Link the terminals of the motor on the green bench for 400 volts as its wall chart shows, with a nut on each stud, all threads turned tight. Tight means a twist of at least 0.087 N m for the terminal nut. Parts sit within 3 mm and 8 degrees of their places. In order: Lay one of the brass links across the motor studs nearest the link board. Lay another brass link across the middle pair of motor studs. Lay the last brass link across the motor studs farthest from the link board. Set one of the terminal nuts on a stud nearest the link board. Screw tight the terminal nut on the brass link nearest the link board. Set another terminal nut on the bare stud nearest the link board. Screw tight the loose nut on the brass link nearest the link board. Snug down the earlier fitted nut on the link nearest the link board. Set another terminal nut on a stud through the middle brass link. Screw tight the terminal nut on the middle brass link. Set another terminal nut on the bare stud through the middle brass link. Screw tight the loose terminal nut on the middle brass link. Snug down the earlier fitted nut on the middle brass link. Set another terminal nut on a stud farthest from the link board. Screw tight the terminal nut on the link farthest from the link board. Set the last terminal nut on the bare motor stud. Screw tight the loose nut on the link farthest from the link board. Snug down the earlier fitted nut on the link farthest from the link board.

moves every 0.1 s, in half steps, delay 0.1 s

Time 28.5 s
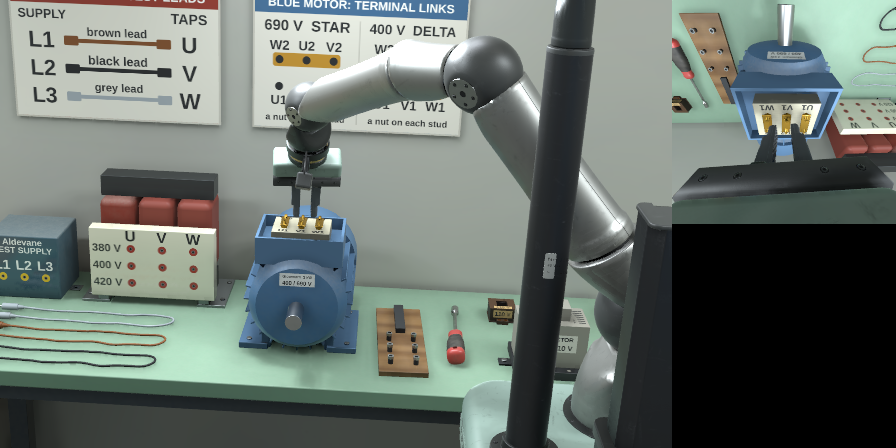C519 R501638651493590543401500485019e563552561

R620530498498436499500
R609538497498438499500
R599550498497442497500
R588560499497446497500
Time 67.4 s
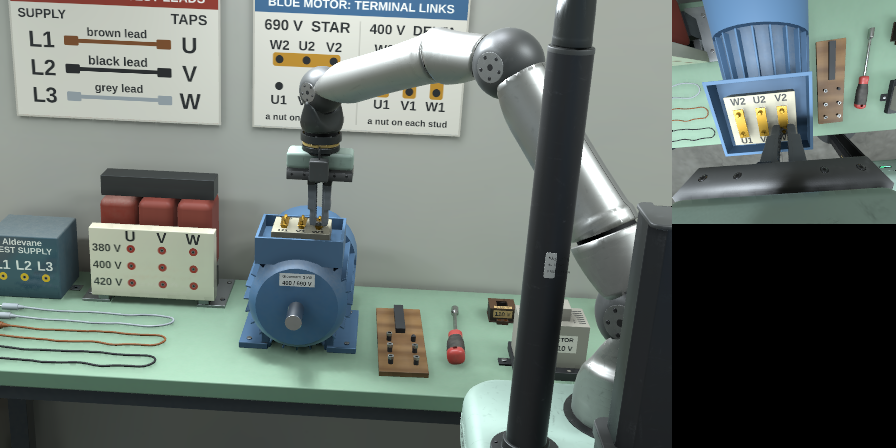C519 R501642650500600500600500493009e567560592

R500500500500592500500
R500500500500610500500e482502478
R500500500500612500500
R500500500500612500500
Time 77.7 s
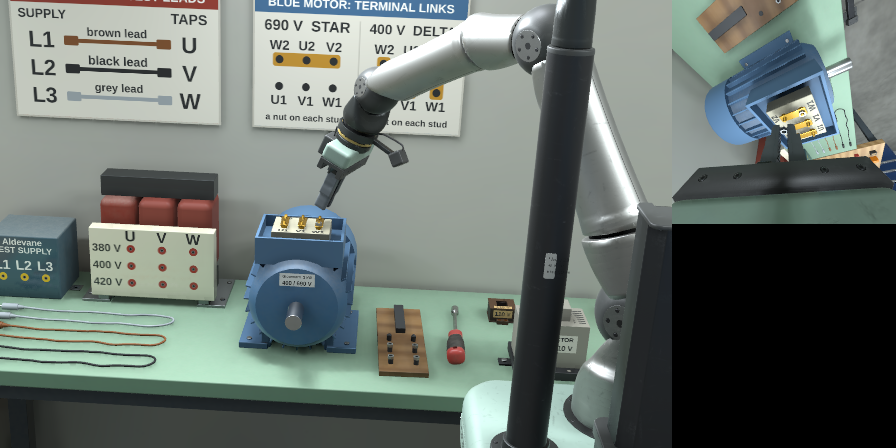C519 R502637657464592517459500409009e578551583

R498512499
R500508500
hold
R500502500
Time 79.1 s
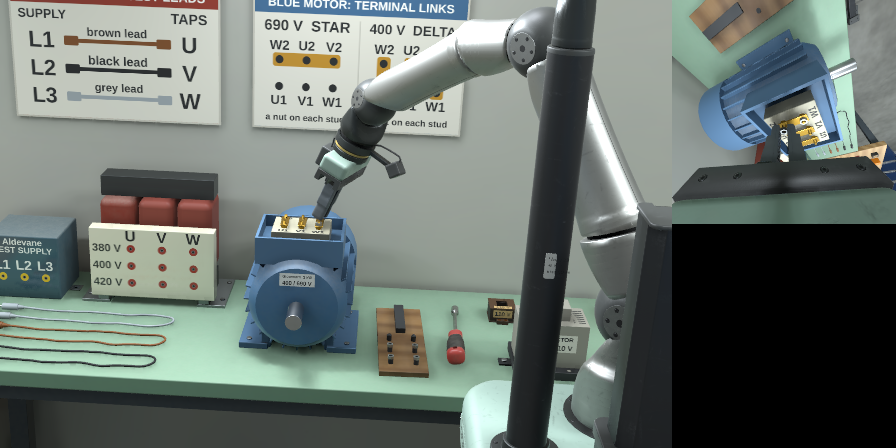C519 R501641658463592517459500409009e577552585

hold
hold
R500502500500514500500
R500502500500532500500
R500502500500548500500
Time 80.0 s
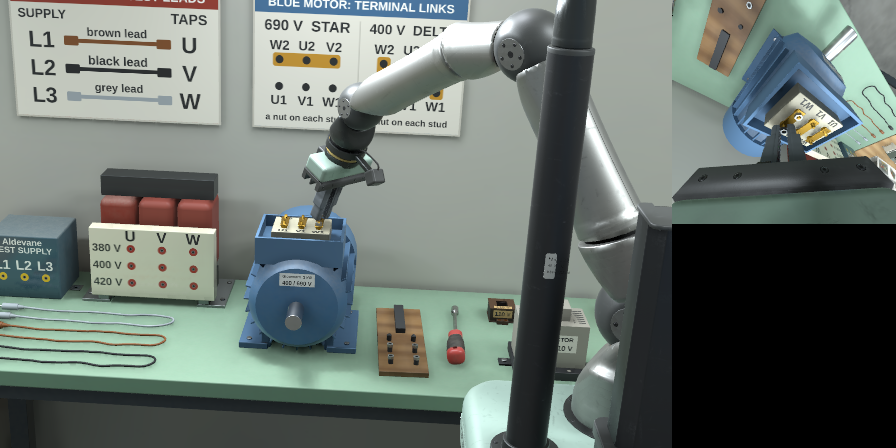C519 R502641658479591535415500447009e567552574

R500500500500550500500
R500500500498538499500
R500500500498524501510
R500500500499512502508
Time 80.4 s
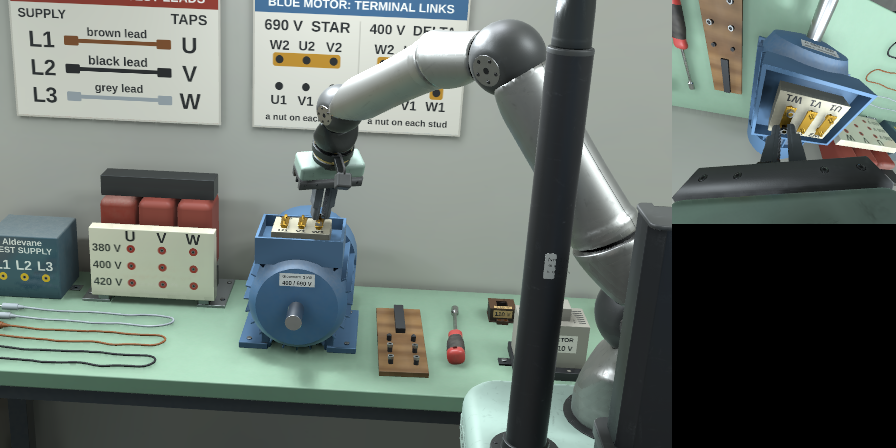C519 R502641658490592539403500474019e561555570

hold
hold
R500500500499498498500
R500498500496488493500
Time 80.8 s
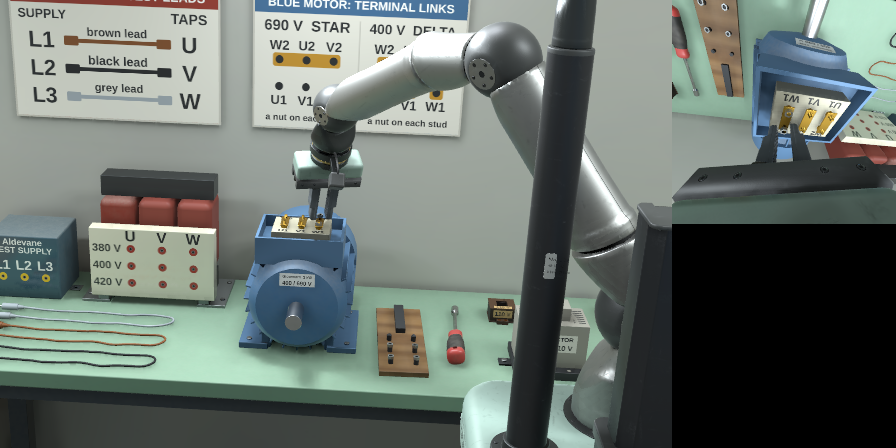C519 R502641658491592539403500476017e561555570

R500498500491472487500
R502500499485452479500
R501500498481432473500
R500502500479414473500e502516549
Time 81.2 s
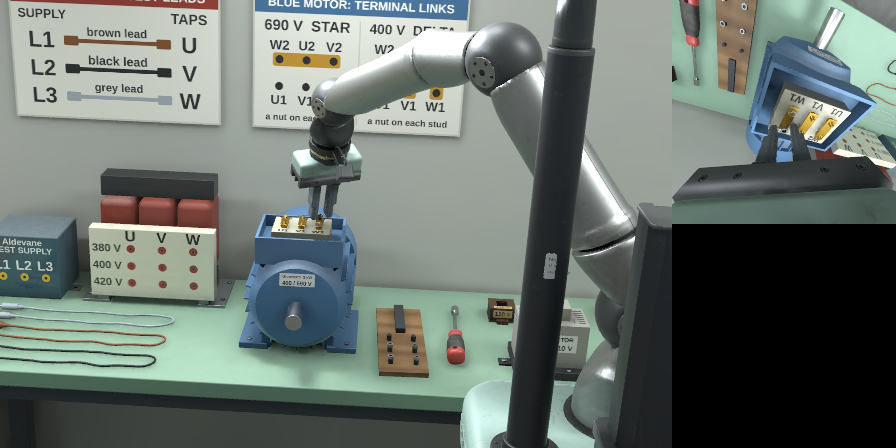C519 R502641657493596526419510443017e562556577

R500502500481402473500
R501502498482398478500
R502502499482396482500
R502500501485396487500
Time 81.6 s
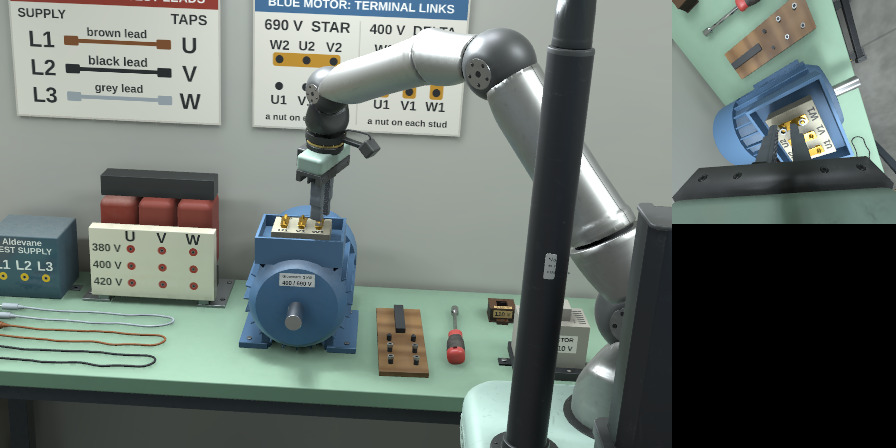C519 R502641657497599510474509404017e563560588

R500500500488396490500
R500500500491394495500
R500502500495394496500
R500500500498396499500e508502515
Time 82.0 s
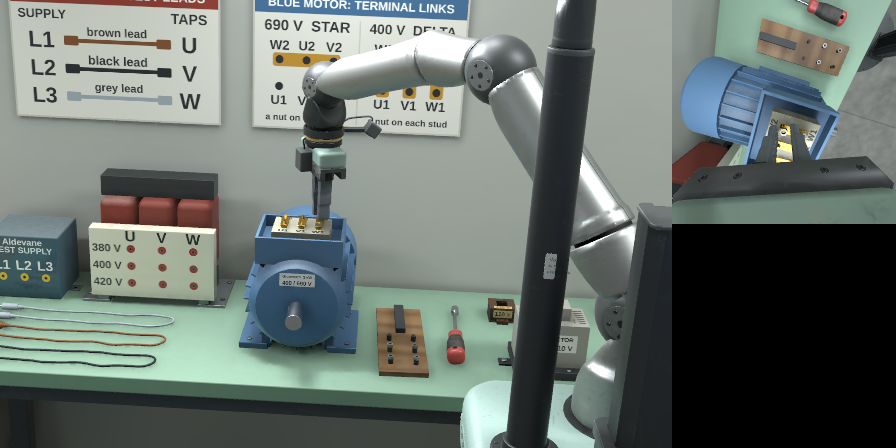C519 R502641657500600500561500421017e565563596

R499500498500396500500
R501500498500394500500
R502500501500398500500
R499500502500410500500
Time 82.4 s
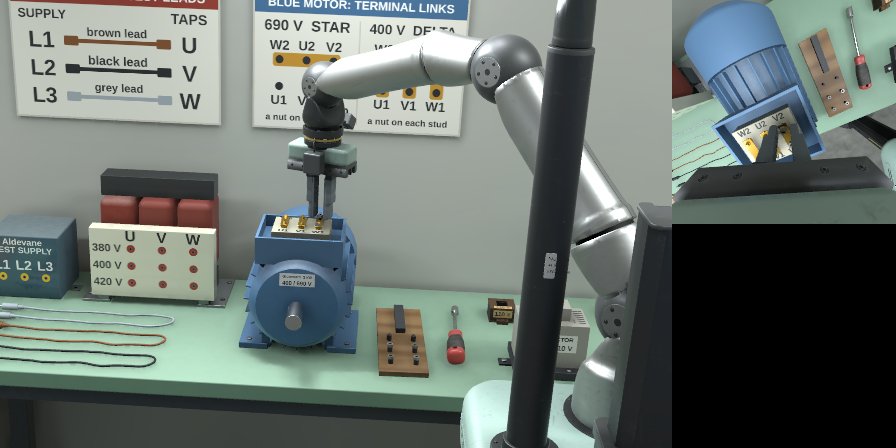C519 R502641657500600500599500488017e568563599

R498500499500426500483
R500500500500456500500
hold
hold
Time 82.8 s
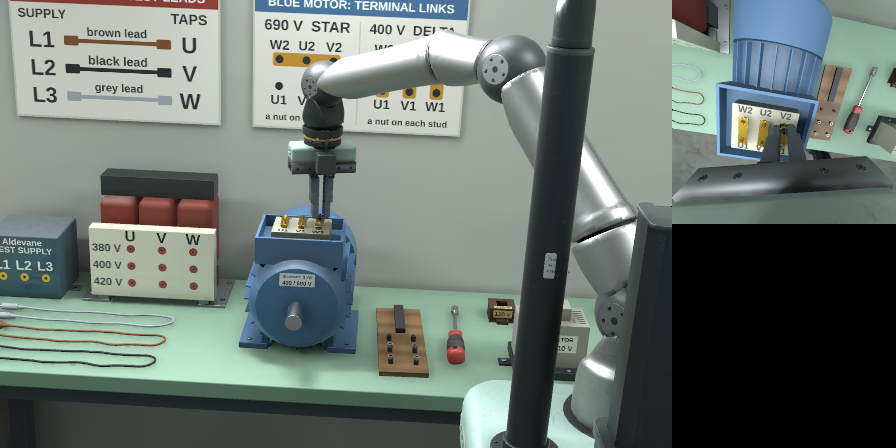C519 R502641657500600500597500524009e570563601

R502502501500508500500
R502502501500548500500
R502502501500592500500
R502502501500612500500e480498477
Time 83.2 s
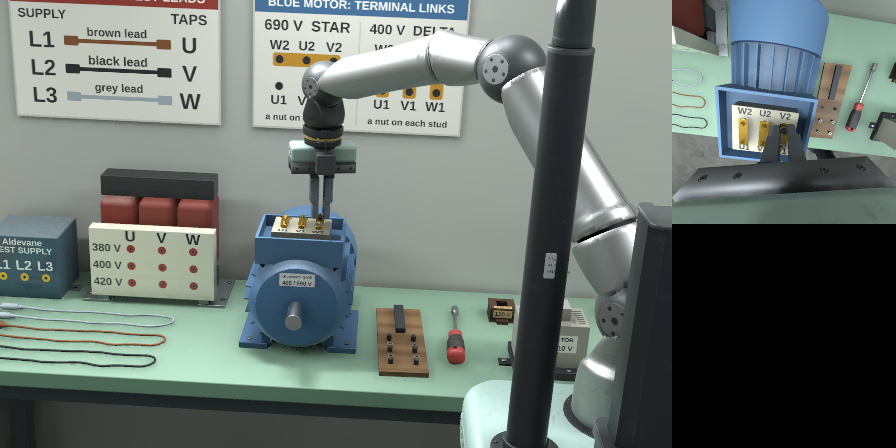C519 R502641657500600500600500500009e569563599

R502502501500614500500
R502502501501614498500
R502502501498614499500
R502502499498614499500
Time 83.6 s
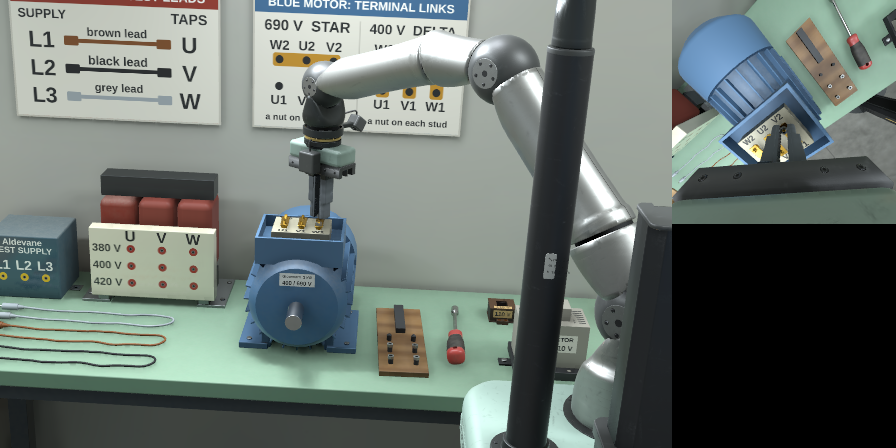C519 R502641657500600500565500424009e565563595

R504502499501614498500
R504502499501614498500
R504502499498616499500e477504479
R502502499498616499500
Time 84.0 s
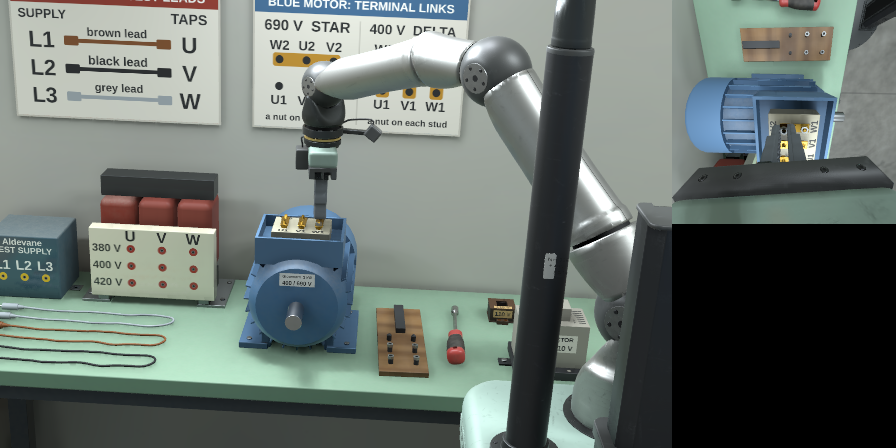C519 R502641657499600500484500401009e561563591

R502502499499614498500
R502502499499614498500
R503502497500614500500
R503502497500614500500
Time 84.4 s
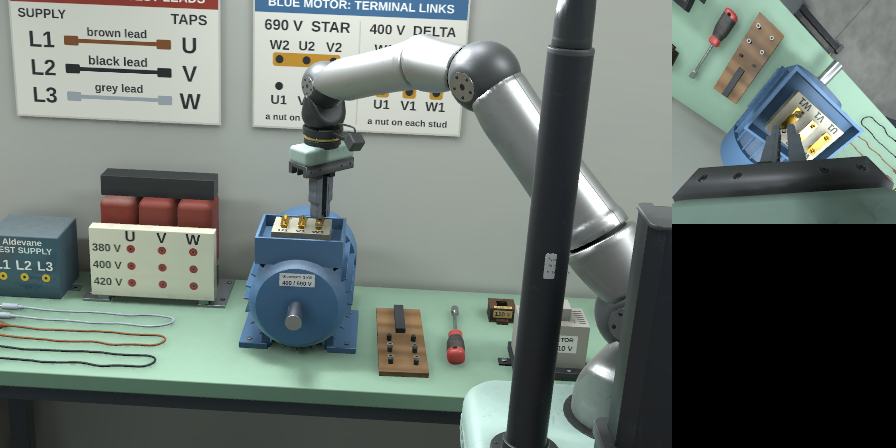C519 R502641658499600501410500457009e557564587

R503502497498614499500
R503502497498614499500e476510482
R503502497498614499500
R503502497498614499500
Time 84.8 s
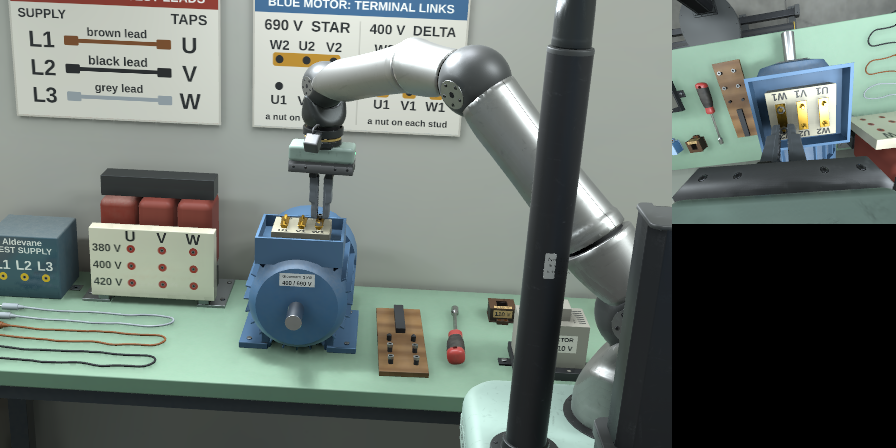C519 R502642658500600501405499531009e553566584

R501502498498616499500
R501502498500616500500
R501502498500614500500e475514480
R501502498500614500500
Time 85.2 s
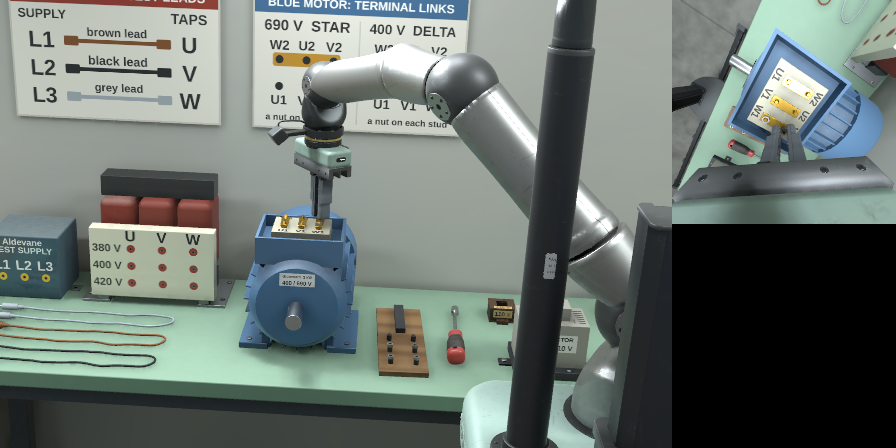C519 R502642657500600500473500596009e548569581

R501502498500612500500
R501502498498598499500
R501502498498578499510
R501502498501546498508
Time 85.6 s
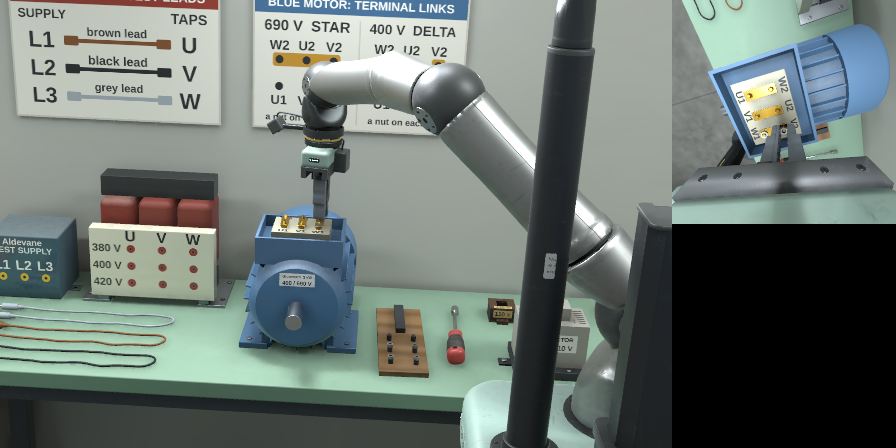C519 R502642657500600500544500590014e544571578

hold
R500500500500504500500
hold
hold
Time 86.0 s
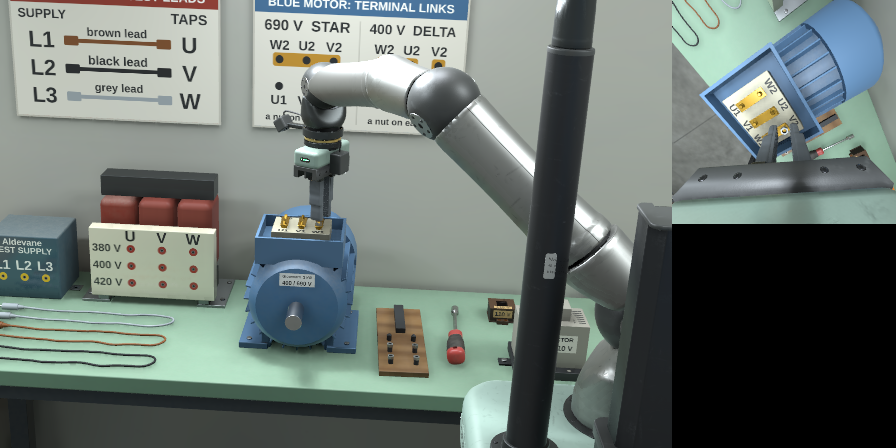C519 R502642657500600500550500586017e544572578

hold
R500498500500450500500
R500498500500400500500e516488511
R499498502500384500500
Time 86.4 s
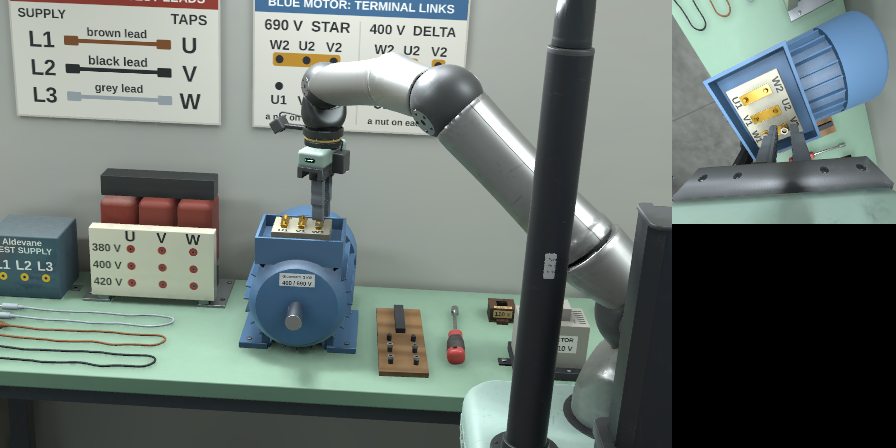C519 R502642657500600500504500600017e546570579

R498500499500384500500
R500500500500384500500
R500500500500384500500
R500500500500384500500e519490514
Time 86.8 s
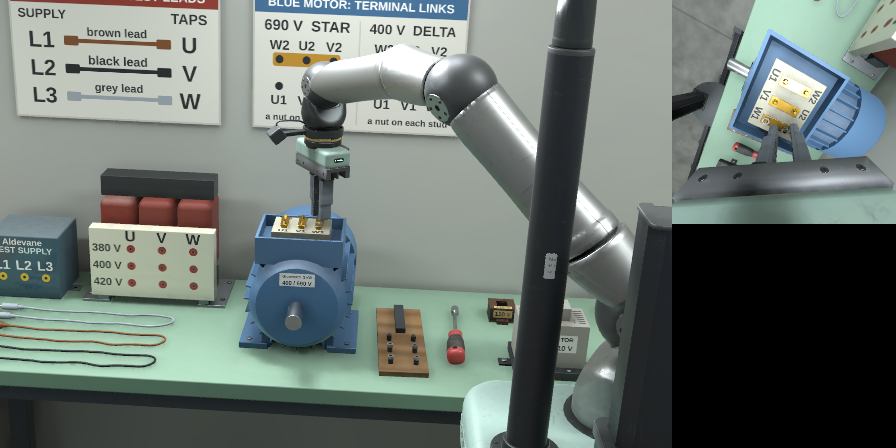C519 R502642657500600500424500565017e551567583

R500500500500384500500
R500500500500384500500
R502500501500384500500
R500500500500384500500
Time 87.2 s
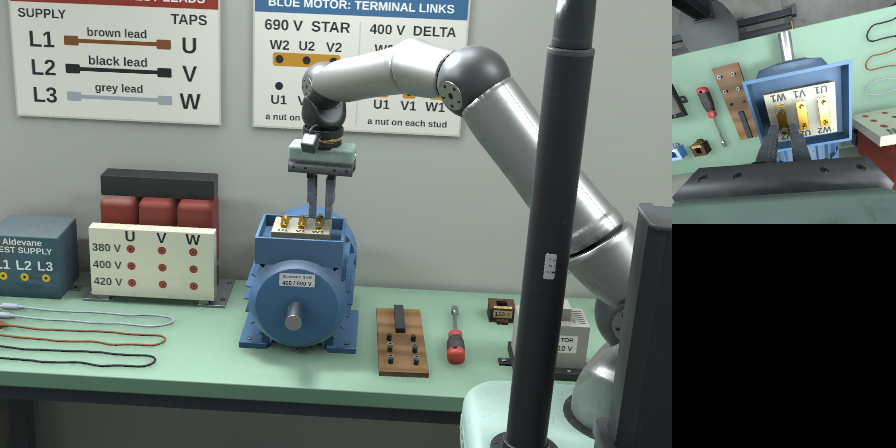C519 R502642657500600500400500493017e556565586

R500500500500384500500e514496515
R500498500500384500500
R500500500500384500500
R500500500500384500500
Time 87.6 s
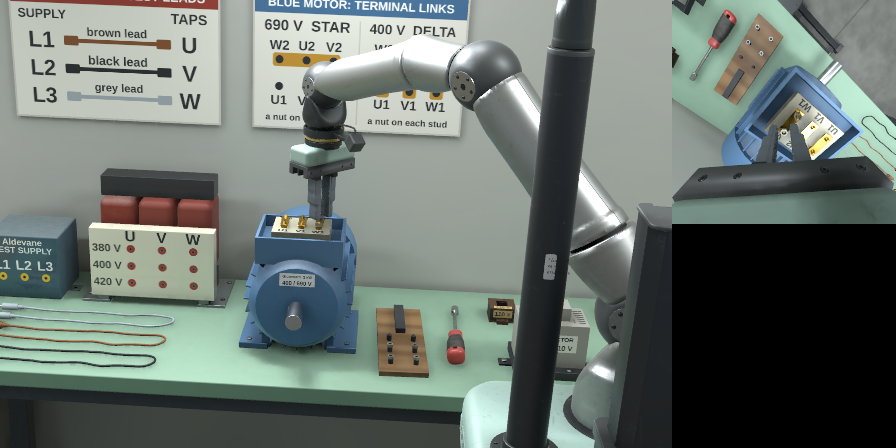C519 R502642657499600500444500417017e560564590

R500500500501384498500
R500500500501382498500
R500500500500382500500
R500500500500384500500e513498514
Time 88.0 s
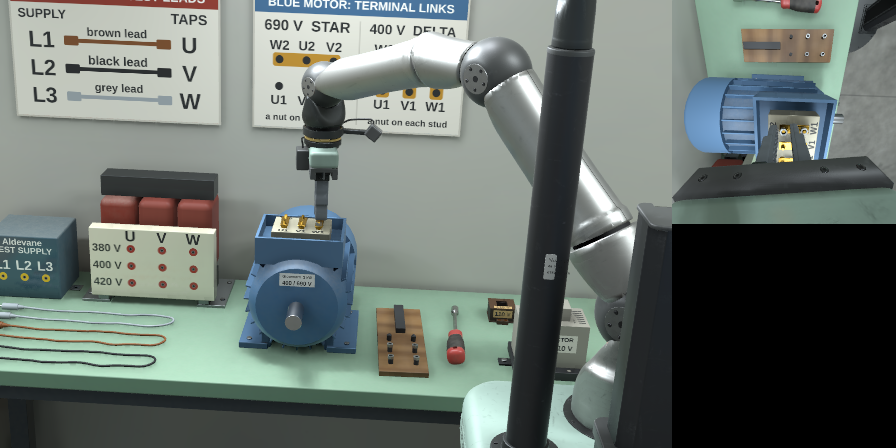C519 R502642657500600500541500409017e564563594

R500500500500384500500
R498502499500384500500
R502502501500388500500
R501500498500402500500
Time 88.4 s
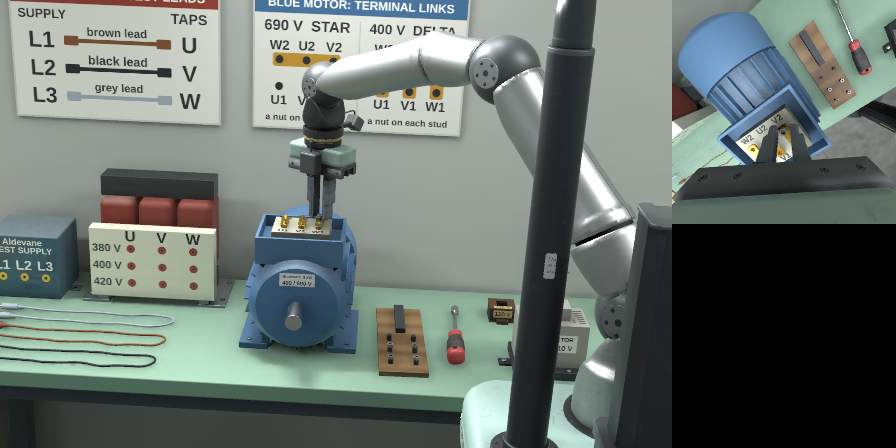C519 R502642657500600500596500472017e567563598

R500500500500422500483
R500500500500454500500
hold
hold
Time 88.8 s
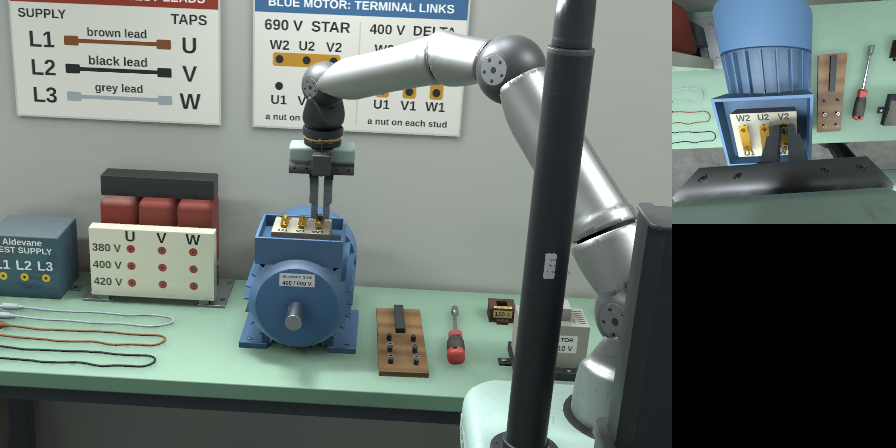C519 R502642657500600500600500501009e569563599

R502500501500510500500
R502500501500552500500
R502500501498596499500e480498482
R502500501498614499500
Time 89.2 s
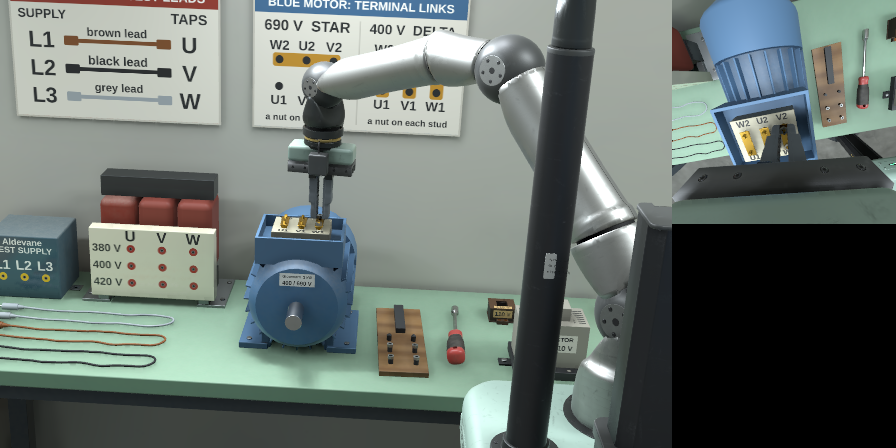C519 R502642657499600500593500464009e567563598

R502500501501618498500
R502500501501618498500
R502500499500618500500
R504500499500618500500
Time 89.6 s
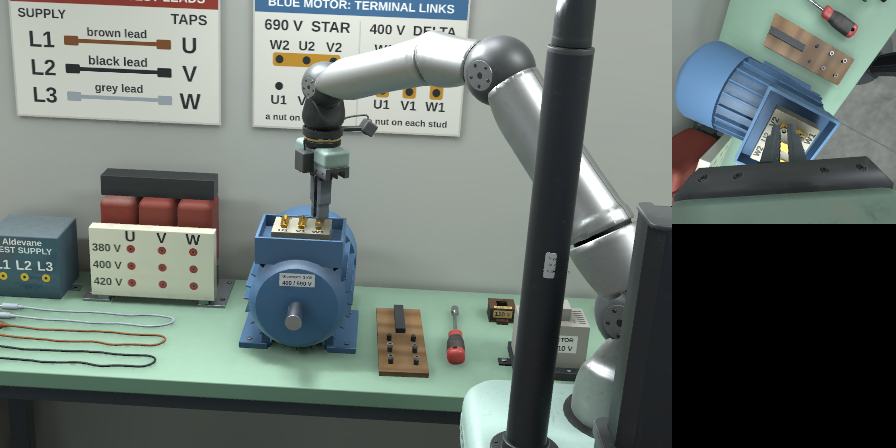C519 R502642657499600500530501405009e564563594

R504500499499618498500
R504500499499618498500e475506480
R502500499498618499500
R502500499498618499500
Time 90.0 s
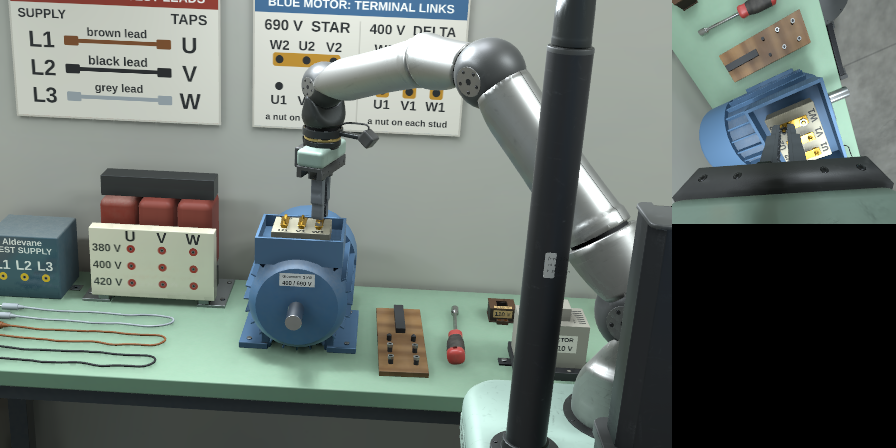C519 R502642657499600500435500424009e559564590

R502500499498618499500
R503500497501618498500
R503500497501618498500e475508478
R503500497498618499500
